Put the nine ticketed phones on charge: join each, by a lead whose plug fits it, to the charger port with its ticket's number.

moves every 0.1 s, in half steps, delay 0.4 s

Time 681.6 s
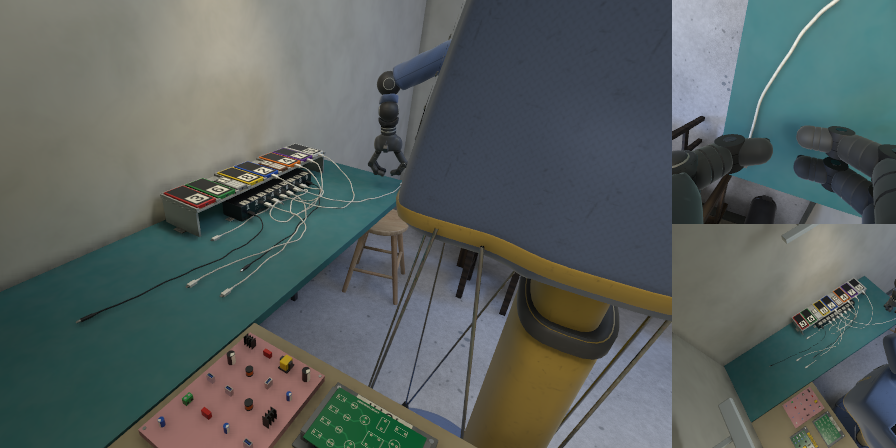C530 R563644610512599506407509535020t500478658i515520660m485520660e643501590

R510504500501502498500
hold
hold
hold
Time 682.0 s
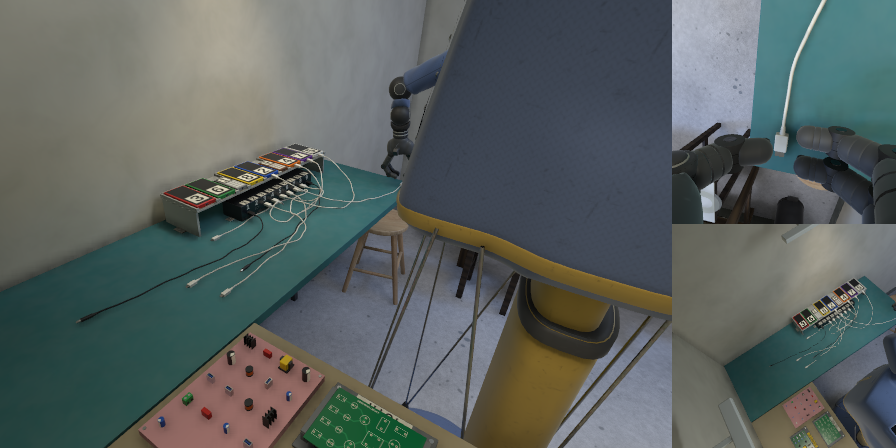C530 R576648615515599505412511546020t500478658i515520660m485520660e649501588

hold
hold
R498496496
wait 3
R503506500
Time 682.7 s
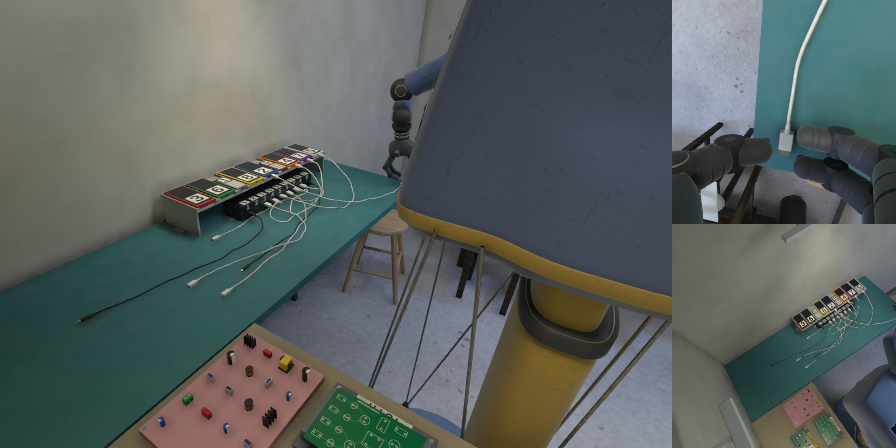C530 R578649616516599505413512547020t500478658i515520660m485520660e649501588

R504516501
R504522501
R504524501
R503520500
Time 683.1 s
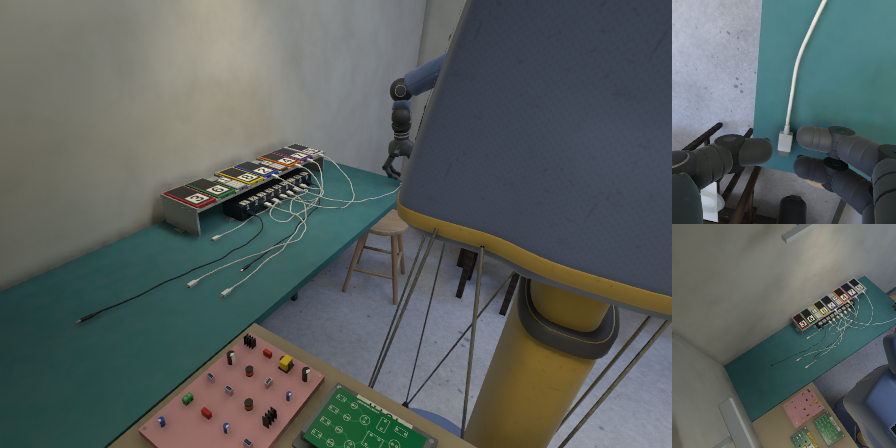C530 R578650616516599505413512547020t500478658i515520660m485520660e649501588

R501514498
R500508497
R500504497e488498505
hold
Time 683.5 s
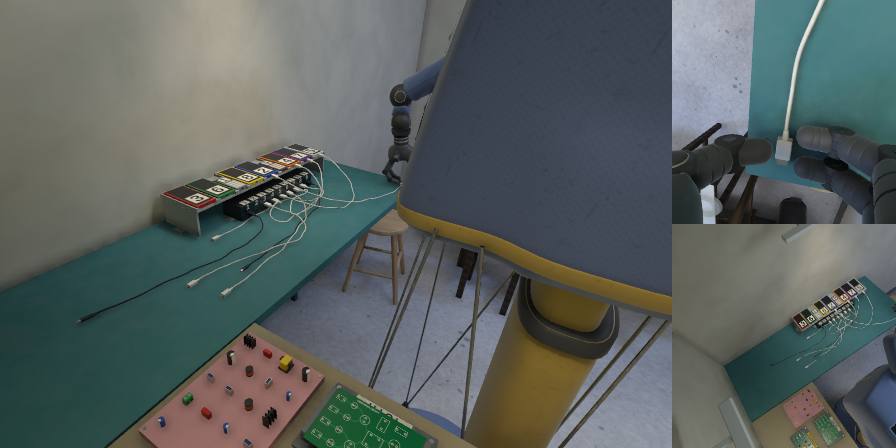C530 R578655616516599505413512547020t500478658i515520660m485520660e647502589

Ri500501501
hold
hold
R503498497t500505500i500496501m500495500
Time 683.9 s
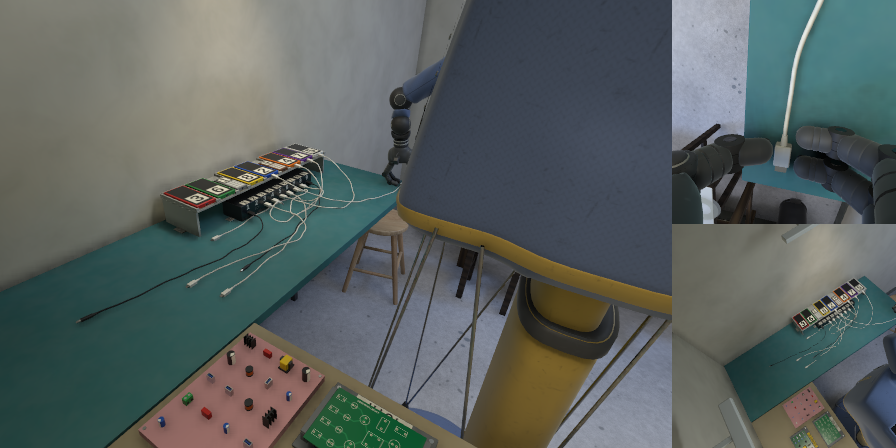C530 R578657616516599505413511547019t500478658i515520659m485520660e645502589

R504498495
Rm500495500
Rt500504500i500496501m500495500
Ri500496501m500495500
Rt500498500i500496501m500500499
Ri500495500m500500499
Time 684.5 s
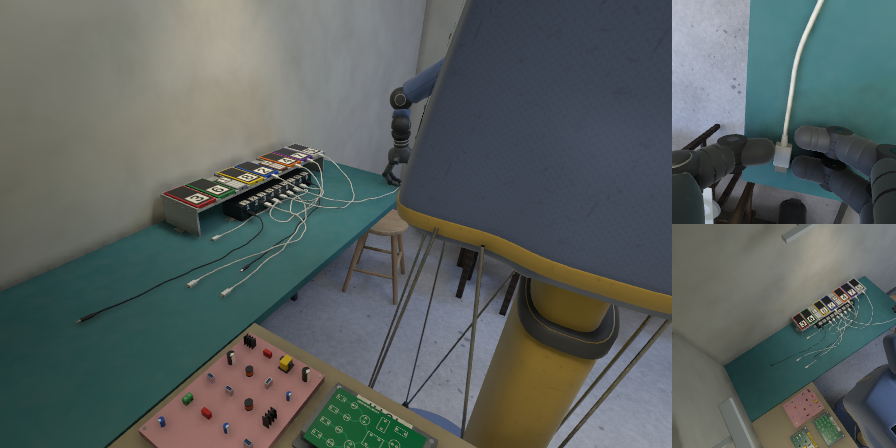C530 R578657616515599505412511547012t500482658i515517659m485516660e645502589

Ri500495500
Ri500495500
Ri500495500
Ri500495500
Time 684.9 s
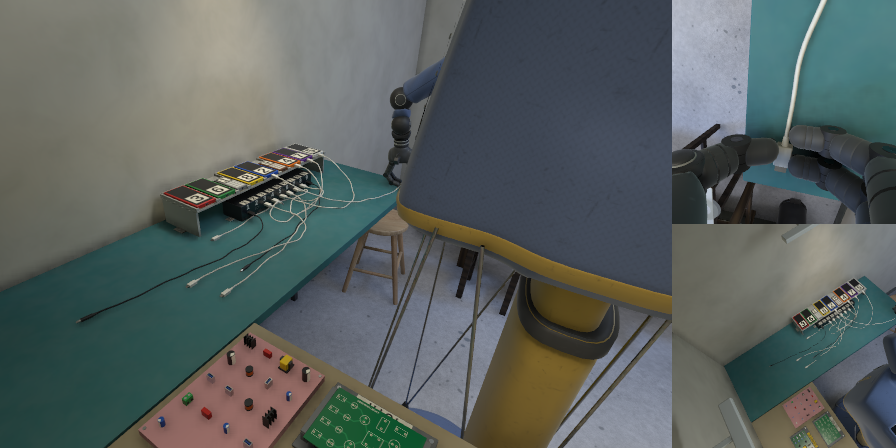C530 R578657616515599505412511547008t500483659i515513660m485515661e645502589

Rt500503499i500499499m500499499
Rt500508497i500496497m500495498
Rt500512494i500493495m500491496
Rt500513493i500491494m500490495
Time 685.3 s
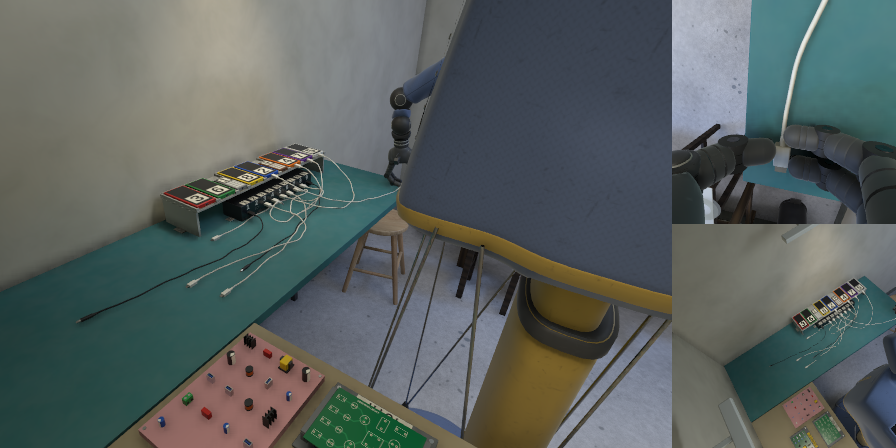C530 R578657616516599505413511547008t500481659i515508660m485515660e645502589

Ri500490494
hold
R498490499
R497478497500496500500
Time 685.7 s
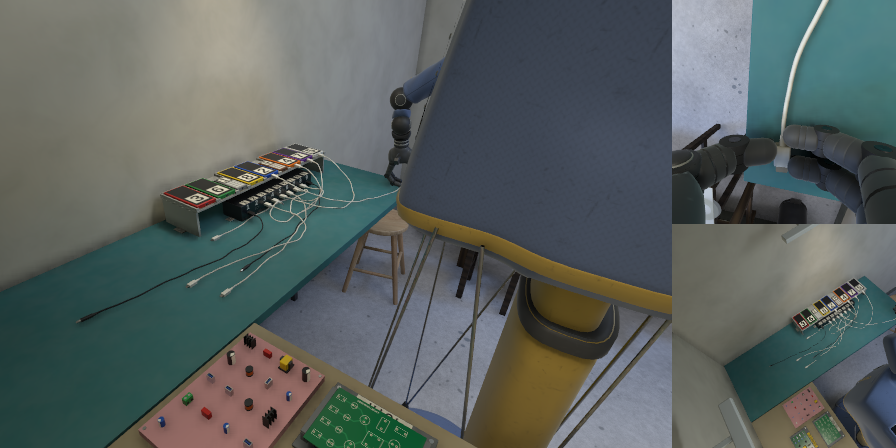C530 R578657616516599505413512547006t500483658i515509660m485514659e645502589

R490464497500488500500
R481454495502480501500
R471452491502468501500
R462454489500458500500
R453458487500450500500
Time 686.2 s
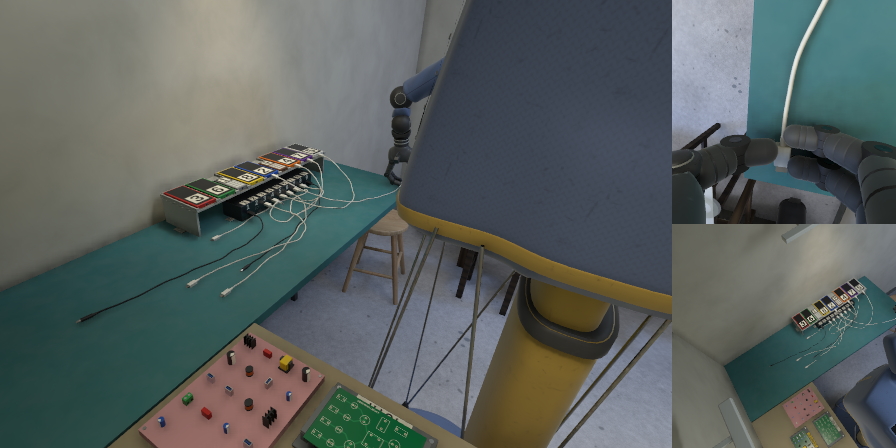C530 R578655616516599505411512545006t500483658i515509661m485514660e647501589

R449464484500446500500
R447468477500444503500
R446470471500444503500
R446474468499444502500
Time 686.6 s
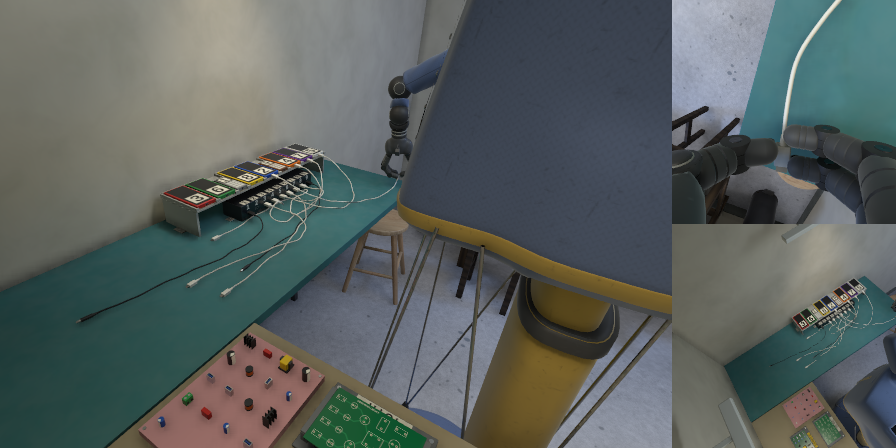C530 R571645615513599510402511519006t500483658i515509661m485514660e648500588

R441476464499446502500
R439478457499446502500e474494512
R437480451499446502500
R428480440499446502500
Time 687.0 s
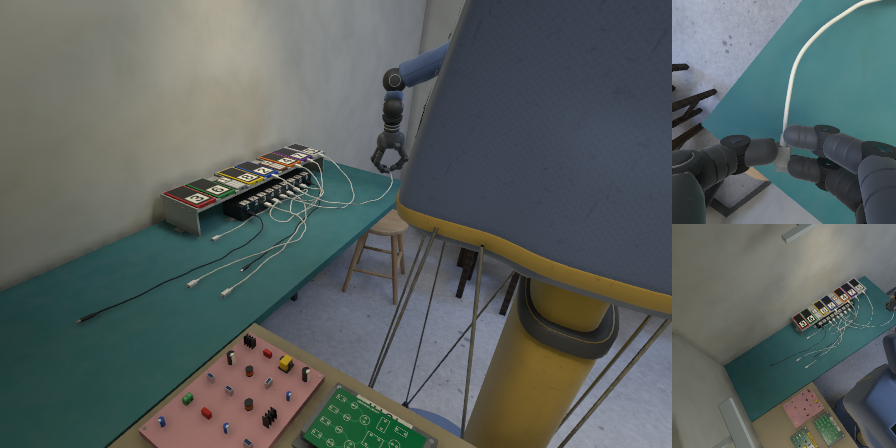C530 R558638610506599514403509476006t500483658i515509661m485514660e646500589

R427484432499452502500
R425484425499456502500
R426486420499460502500
R423488418499466502500e429500519
